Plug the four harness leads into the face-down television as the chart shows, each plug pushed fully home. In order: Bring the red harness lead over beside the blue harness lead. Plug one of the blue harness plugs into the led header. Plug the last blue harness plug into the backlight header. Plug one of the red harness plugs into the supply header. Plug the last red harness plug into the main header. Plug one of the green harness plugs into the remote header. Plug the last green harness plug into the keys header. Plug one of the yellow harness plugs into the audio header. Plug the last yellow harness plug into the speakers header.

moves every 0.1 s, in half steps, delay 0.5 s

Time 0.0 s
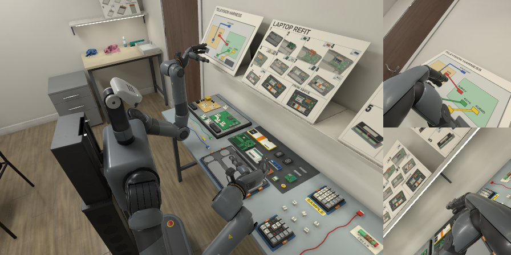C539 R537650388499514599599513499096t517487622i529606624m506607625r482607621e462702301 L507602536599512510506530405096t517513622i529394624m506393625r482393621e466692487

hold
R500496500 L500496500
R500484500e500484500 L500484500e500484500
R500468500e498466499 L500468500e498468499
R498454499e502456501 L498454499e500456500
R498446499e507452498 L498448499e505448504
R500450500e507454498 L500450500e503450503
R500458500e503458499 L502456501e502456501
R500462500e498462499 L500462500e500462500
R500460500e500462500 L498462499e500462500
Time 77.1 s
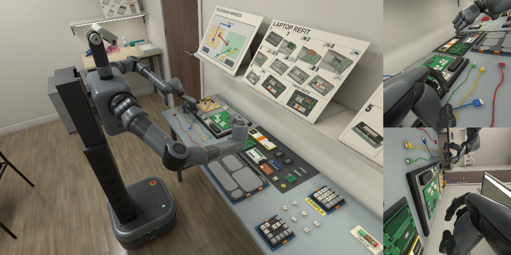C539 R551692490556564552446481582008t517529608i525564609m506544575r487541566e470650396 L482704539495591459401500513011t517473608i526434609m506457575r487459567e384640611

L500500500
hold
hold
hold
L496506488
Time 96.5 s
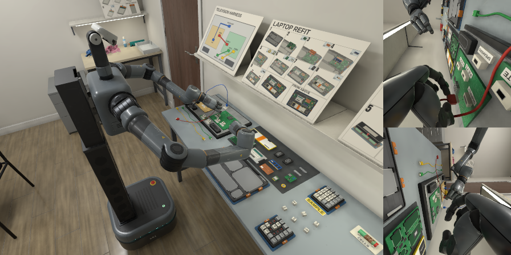C539 R549692478549564559435481574008t517529608i525564609m506544575r487541566e469648393 L529702548567568530446517582005t516470608i525441610m506455563r486457556e410649597

L500510500t504486494i499514492
Lt504483492i499516490
L499510502t505481491i499518489
Lt505479490i498520487
Lt506478488i498521485
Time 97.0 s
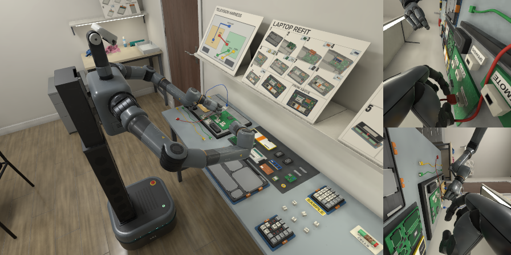C539 R549691478549564559435481574008t517529608i525564609m506544575r487541566e469648393 L529706548565568533443516580005t515470608i525441610m506455563r486457556e411652595

Lt506477487i498522484
hold
hold
hold
hold
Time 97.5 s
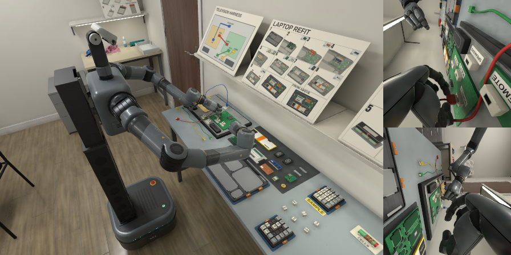C539 R549691478549564559435481574008t517529608i525564609m506544575r487541566e469648393 L529706548565568533443516580005t515469608i525441610m506455563r486457556e410652595

hold
hold
hold
L502514501
L500520500
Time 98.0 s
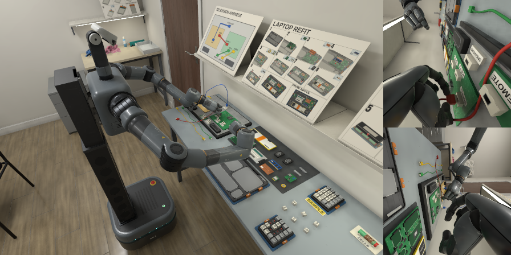C539 R549691478549564559435481574008t517529608i525564609m506544575r487541566e469648393 L529706548565568533443516580004t514469607i525441610m506455563r486457556e410652595

L500524500
L502528501
L501528503
L501524503
L501518503
L501514503
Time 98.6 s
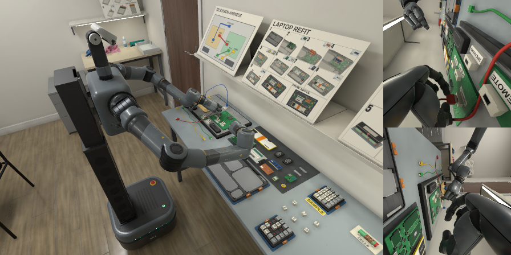C539 R548691478549564559435481574008t517529608i525564609m506544575r487541566e469648393 L529706548565568533443516580004t513468607i525441610m506455563r486457556e410653595

hold
hold
Lt507483492i498518489
Lt502494498i499507497
Lt500501500i500499500
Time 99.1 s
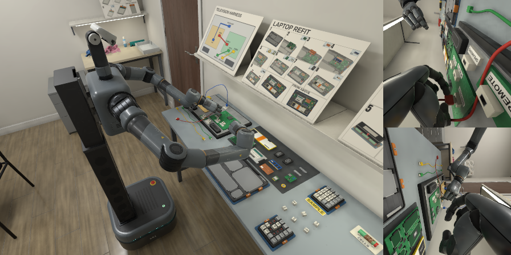C539 R548691478549564559435481574008t517529608i525564609m506544575r487541566e469648393 L529707548565568533443516580004t511468606i525441610m506455563r486457556e410653595

hold
Lt501503501i500498500
Lt501503500i500498500
L500498500t500504500i500497500
Lt500503500
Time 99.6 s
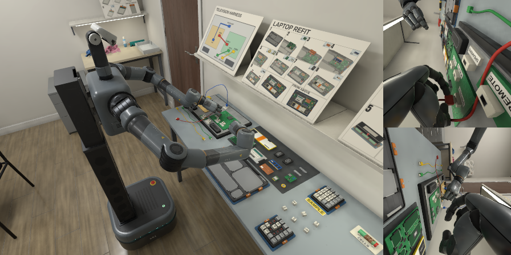C539 R548691478549564559435481574008t517529608i525564609m506544575r487541566e469648393 L529707548565568533443516580004t510469606i525441610m506455563r486457556e410653595

hold
L500496500t503499500i500498499m500501504r500502504
L500490500t505498501i500499499m500502507r500503506
L500482500t505498501m500502507r500502507
L500478500501500498500m500500506r500501506
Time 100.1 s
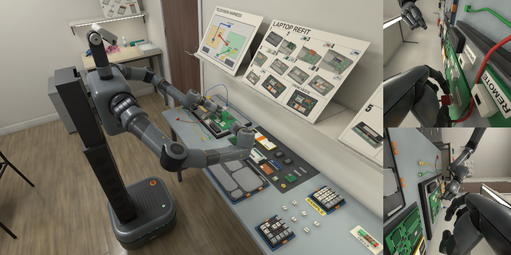C539 R549691478549564559435481574008t517529608i525564609m506544575r487541566e469648393 L529709548565569533443516580010t510473606i525437610m506455563r486457556e410654594

L502480501503500491500t502499500m500499505r500500504
L501486503507500481500
L501492503507500479500r500500501
L501496504506500483500t501500500r500500501
L501500503503500491500
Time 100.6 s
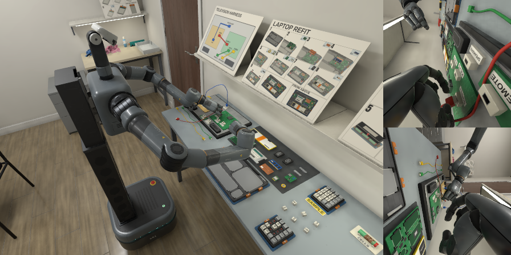C539 R549691478549564559435481574008t517529608i525564609m506544575r487541566e469648393 L529706548565568533443516580009t515472607i526436609m506457571r487460563e410652595

hold
hold
hold
hold
hold
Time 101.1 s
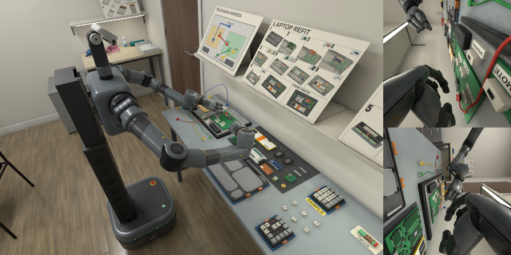C539 R549691478549564559435481574008t517529608i525564609m506544575r487541566e469648393 L530703549574557536445520581009t517472607i526436609m506456575r487460566e405661593

hold
hold
L498502499t500498500i500503500
L498504499t500496500i500505500
L498504499t500496500i500505500
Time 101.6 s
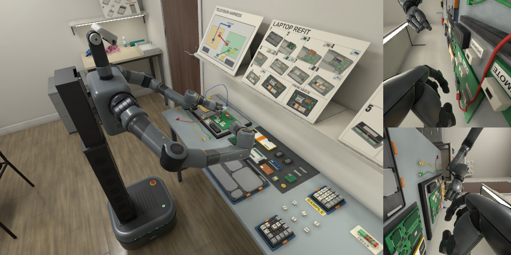C539 R549692478549564559435481574008t517529608i525564609m506544575r487541566e469648393 L530703549574556536445520581009t517472607i526436609m506456575r487460567e405662593

L500504500t500497500i500505500
L500508500i500505500
L500514500t500498500i500505500
L499520502t500497500i500505500
L499520502t500496500i500505500
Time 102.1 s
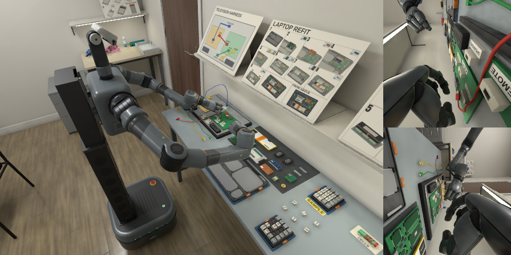C539 R549692478549564559435481574008t517529608i525564609m506544575r487541566e469648393 L530703549574556536445520581005t517469607i525439609m506456575r487460567e405663592

L498512499t500496500
L500502500t500496500
L500490500t500496500
L500482500t500495500e505482510
Lt500498499i500503499e506484508
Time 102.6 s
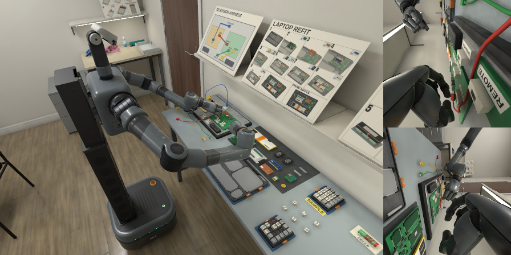C539 R549692478549564559435481574008t517529608i525564609m506544575r487541566e469648393 L530707549574556536445520581000t517465608i524447609m506456575r487460567e404666591

L500496500t501492495i499509494m500500498r500500498
Lt503484490i499516488m500500497r500500497
Lt505479486i499519484m500500497r500500497
Lt505482489i499516487m500500497r500500497
Lt504490495i499509494m500500497r500500497
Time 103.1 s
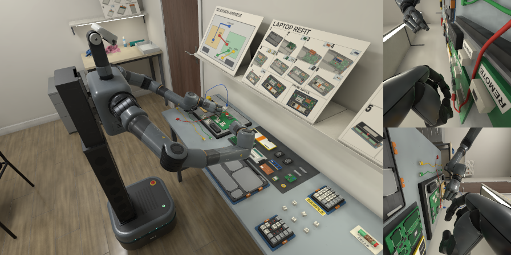C539 R549691478549564559435481574008t517529608i525564609m506544575r487541566e469648393 L530705549574556536445520581000t517460608i524449610m506456575r487460567e404665591

Lt504494498i500505497m500500497r500500497
Lt504493497i499506496r500499498
Lt504492496
hold
hold
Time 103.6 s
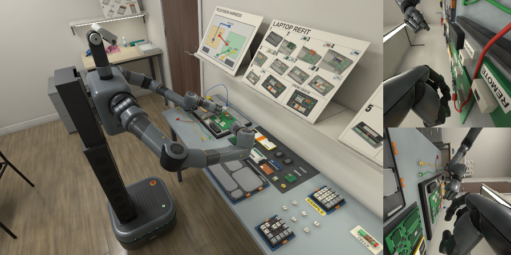C539 R549692478549564559435481574008t517529608i525564609m506544575r487541566e469648393 L530705549574556536445520581000t515457606i524453607m506456570r487460563e404664592

Lr500500501
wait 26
Lt504495497i500505496m500500501
Lt503503500i501496499m500500503r500501503
Lt502512502i501487500m500500506r500501505
Lt501513501i501486501r500501505
Lm500500504
hold
hold
hold
L500496500
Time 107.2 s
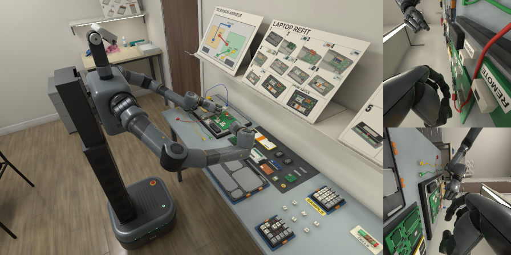C539 R549692478549564559435481574008t517529608i525564609m506544575r487541566e469648393 L530705549574556536445520581000t517462607i525446608m506456571r487460564e404664592

L500492500
L500490500
L498490499
L498492499
L500496500
hold
